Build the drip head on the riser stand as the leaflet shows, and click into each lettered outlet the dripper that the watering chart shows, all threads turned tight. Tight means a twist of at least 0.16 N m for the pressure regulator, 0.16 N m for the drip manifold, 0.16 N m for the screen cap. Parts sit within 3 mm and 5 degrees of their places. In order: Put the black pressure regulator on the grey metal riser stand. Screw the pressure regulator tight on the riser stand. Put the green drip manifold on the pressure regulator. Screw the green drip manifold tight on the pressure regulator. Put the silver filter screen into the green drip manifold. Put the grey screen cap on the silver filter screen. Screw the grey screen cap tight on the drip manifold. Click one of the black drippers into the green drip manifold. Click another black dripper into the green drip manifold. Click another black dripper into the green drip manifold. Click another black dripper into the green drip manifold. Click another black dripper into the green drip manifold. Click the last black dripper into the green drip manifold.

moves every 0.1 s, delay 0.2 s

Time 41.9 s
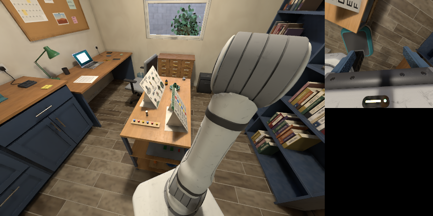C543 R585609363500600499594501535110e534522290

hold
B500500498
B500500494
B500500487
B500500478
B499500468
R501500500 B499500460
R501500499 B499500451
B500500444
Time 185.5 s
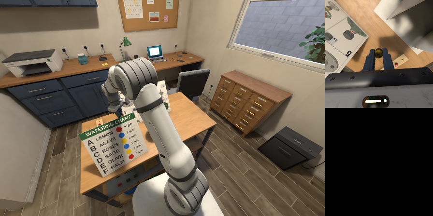C543 R430644379500600500482500402016e483539318

R557482504500494499500
R558491495500494500500
R557501488500494500500
R552514482500494499500
R544524481500495499500
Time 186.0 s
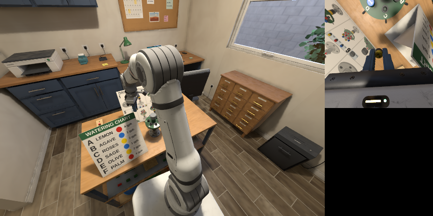C543 R457634383500600500492500400016e499530312

R527530486500497499500
R512529493
R502519499500499500500
R500507500
hold
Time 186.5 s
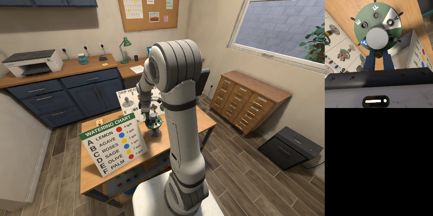C543 R475645376500600500499500400016e505528309

hold
hold
R500501500
R500503500
R500505500
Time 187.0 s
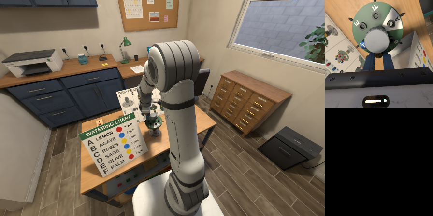C543 R475646376500600500499500400016e505528310

R500506500
R500506500
R500505500
R500505500
R500506500
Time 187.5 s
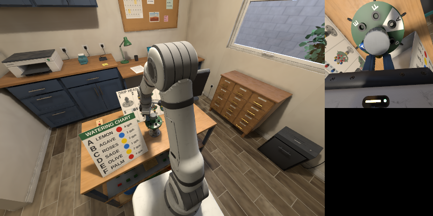C543 R475649376500600500499500400016e504529311

R500506500
R500507500
R500508500
R500508500
hold
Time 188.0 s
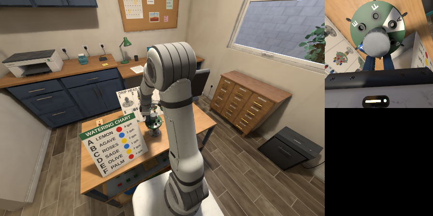C543 R475650376500600500499500400016e504529313

hold
R500503500
R500499500
hold
hold
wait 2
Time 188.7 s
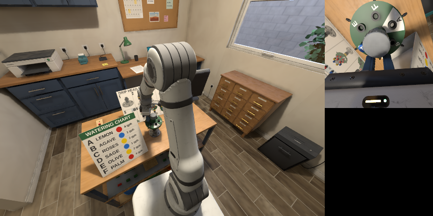C543 R475650376500600500499500400016e504529312

R500498500
hold
hold
R500500500
hold
hold
hold
R500500500500500500510
R500500500500500500508
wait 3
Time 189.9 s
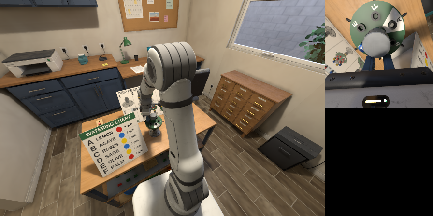C543 R475650376500600500499500400021e504529312

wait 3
R498486501500498500504
R493472505500496500500
R478467513500491500500
R463473521500486500500
R451481523500483499500
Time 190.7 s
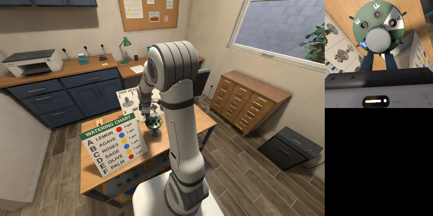C543 R474645376500600500502500400028e505528310

R446487519500481499500
R443494511500480500500
R442502506500479501500
R442509499500479501500
R443514494500480500500
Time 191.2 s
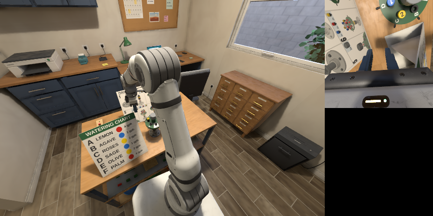C543 R451636386501600500531500405028e494533316

R444518490500481500500
R445522489500481501500
R447524488500482501500
R448526487500483501500
R449528487500485501500
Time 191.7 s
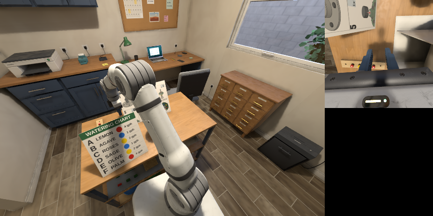C543 R422643383501600500562499421028e478543321

R450529487500485501500
R451530489501486500500
R451532491501487500500
R453536493500488501500
R457538495500489501500
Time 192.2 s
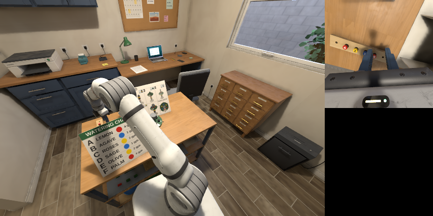C543 R396657377501600500581499441028e460558323

R469536497500491501500
R480532499500494501500
R492519500500497501500
hold
R500499500
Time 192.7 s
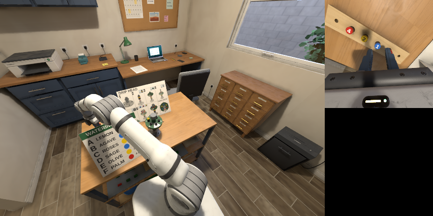C543 R378675375500600500590499456028e447578326

hold
hold
R500500500
R500501500
R501508501
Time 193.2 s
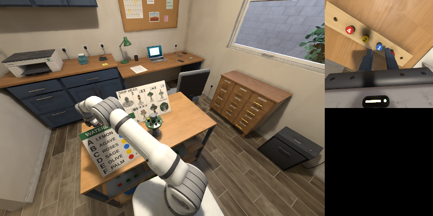C543 R377677375500600500590500457028e446579326

R502516502
R502520502
R501517501
R501510500
hold
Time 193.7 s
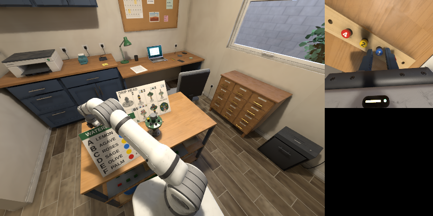C543 R378683376500600500590500457028e446582327

R500500500
hold
hold
R500500500500500500483
hold
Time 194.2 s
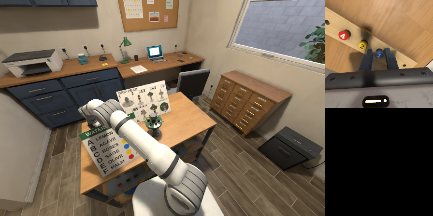C543 R378685376500600500590500457028e445584327

hold
hold
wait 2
R501499499500500500495
hold
R500499500
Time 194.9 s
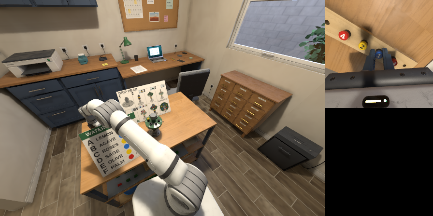C543 R378685376500600500590500457016e445584327

hold
hold
hold
hold
R500485500
R504471500
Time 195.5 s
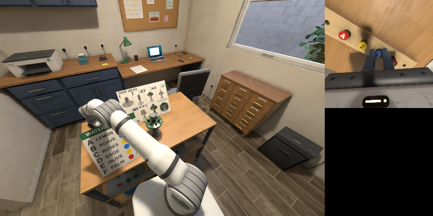C543 R378685376500600500590500457016e445584327

R520463502
R539467504
R551469508500501499500
R554470509
R553471510500501499500
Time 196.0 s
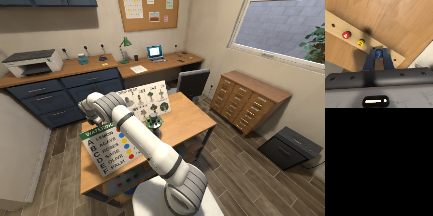C543 R385673377499600500590501457016e452571326

R553471511
R552470512
R552469512500501499500
R551469512500502499500
R551468511
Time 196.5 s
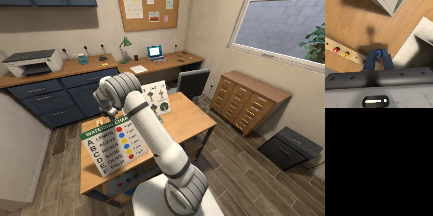C543 R412658382500600500590500456016e469552325

R551467508500502500500
R552468504
R553470497500502499500
R553473491499502499500
R553477483
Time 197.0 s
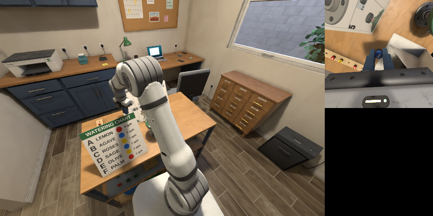C543 R438642386499600501588501453016e487538320

R553483478500502499500
R553492473
R552501471
R546516473499501500500
R537529478
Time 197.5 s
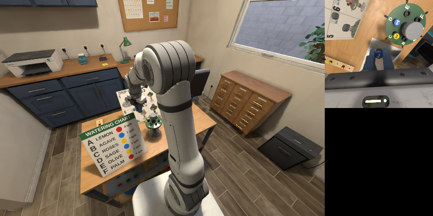C543 R464632377500600501587500451016e503527306

R522534487
R509531495
R502519499
hold
hold
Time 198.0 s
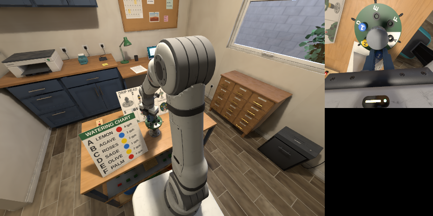C543 R480644368500600500586500450016e508525303

R500499499
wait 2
R500500500
R500502500
R500505500
R500506500
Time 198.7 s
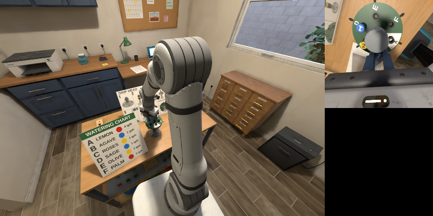C543 R480646368500600500586500450016e508525304

R499506500
R499505500
R500505500
R500506500
R500507500
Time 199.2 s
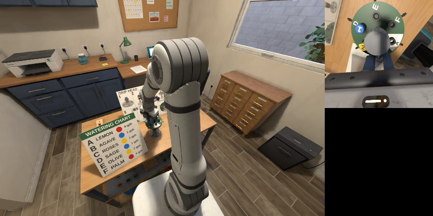C543 R480649368500600500586500450016e507526305

R500506500
R500508500
hold
hold
R500503500
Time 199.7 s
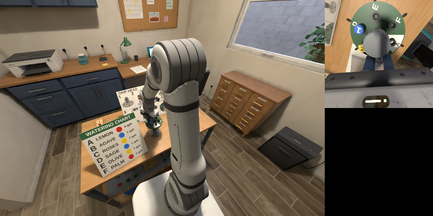C543 R480650368500600500586500450016e506526307

R500499500
R500498500
hold
hold
R500498500501501500510
R500498500501501500508
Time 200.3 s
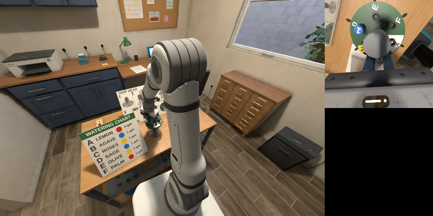C543 R480650368500600500586500450016e507526306

R500498500500500500500
hold
hold
hold
hold
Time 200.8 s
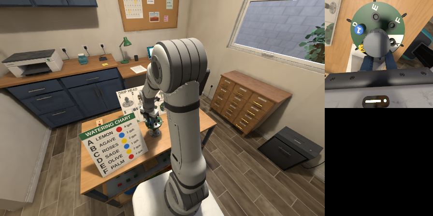C543 R480650368500600500586500449024e507526306

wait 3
R500501499
hold
R500500500
hold
hold
R500486500500500500504
R499470500
R494455503500499500500
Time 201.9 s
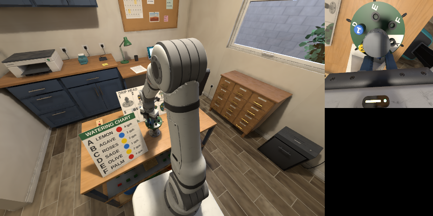C543 R480650368500600500586500449024e507526306

R486451507500497500500
R473457516501495499500
R461468522501492499500
R452485525501489499500
R447499525502487499500
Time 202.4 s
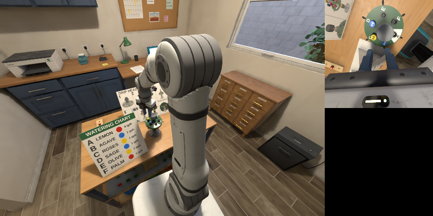C543 R474630371500600501588500452028e509524299

R446510521502486499500
R445516518503485500500
R445520515503484500500
R445523512503483500500
R445525509503483500500
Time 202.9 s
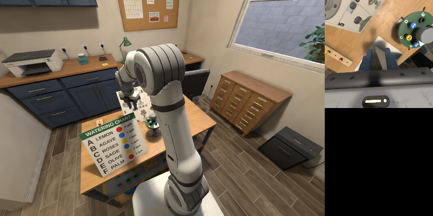C543 R449629382502600504596499473028e495531311

R446526507503484501500
R446526505503484501500
R446527504503485501500
R446528504502485501500
R446528504502486501500
